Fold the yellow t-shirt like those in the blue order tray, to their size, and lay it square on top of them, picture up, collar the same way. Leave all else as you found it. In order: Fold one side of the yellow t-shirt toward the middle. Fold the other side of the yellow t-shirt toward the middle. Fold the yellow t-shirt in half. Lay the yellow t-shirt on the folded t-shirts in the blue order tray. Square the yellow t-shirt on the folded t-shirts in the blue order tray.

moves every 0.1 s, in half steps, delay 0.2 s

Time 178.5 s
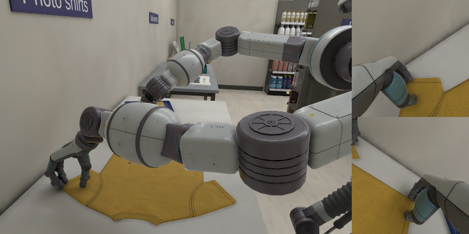C521 R452617495497600500401497510039t521528653i530587655m506588654e564514556 L421616411498600501599502489044t522474653i530410655m506410654e543549343

R499508498
R499508498
R497508500
hold
hold
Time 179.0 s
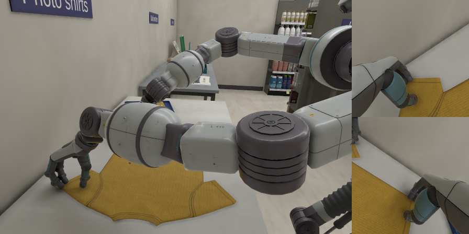C521 R452618494497600500401497510039t521528653i530587655m506588654e563515556 L421616411498600500599502489044t521474653i530410655m506410654e543549343

R500504500
hold
L499508498i501500500
R498506501499500496500 L499508498499500498500
R498506501500500493500 L499508498499500496500
R497506500500500493500 Lt499500500
R498506501 L500510500
R498506501
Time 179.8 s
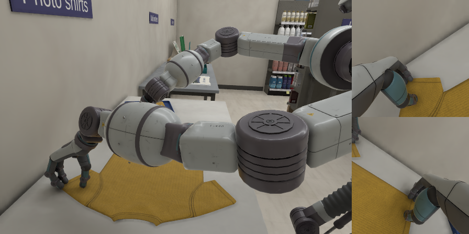C521 R452619494501600500401501510038t521529653i530587655m506588654e562515555 L420616411500600500599500489044t522474653i530410654m506410654e542549344

R498508501
L499510498499500498500i499500500
hold
hold
R500508500t500503500i500497500m500497500 Lt500497500i500502500m500502500
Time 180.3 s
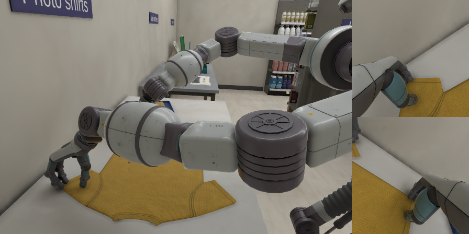C521 R452619494501600500401501510038t521529653i530587655m506588654e562515554 L421617411500600500599500489043t521474653i530410654m506410654e542549344

R503508500t500505500i500495500m500495500 L503510498t500495500i500504500m500505500
R506508501i500494500 L506510498
R506508501t500505500i500494500m500495500 L508510497t500495500i500504500m500505500
R506508501t500505500i500494500m500495500 L506510498t500495500i500504500m500505500
R506508501t500504500i500494500m500495500 L506510498i500504500m500505500
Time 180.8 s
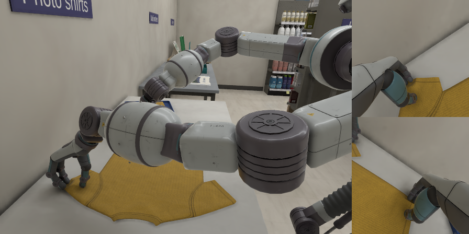C521 R453619494501600500401501510028t521533653i530581655m506582654e563515555 L421616411500600500599500489035t521470653i530414654m506415654e543549343

R506510501500500500500t500505500i500494500m500495500 L506510498t500496500i500504500m500505500
R506508501t500505500i500494500m500495500 L506510498t500496500i500504500m500505500
R507508500t500505500i500494500m500495500 L507510500t500496500i500504500m500505500
R506510501t500505500i500494500m500495500 L507512500t499496500i500504500m500505500
R506508501t500505500i500494500m500495500 L507510500t499496500i500504500m500505500
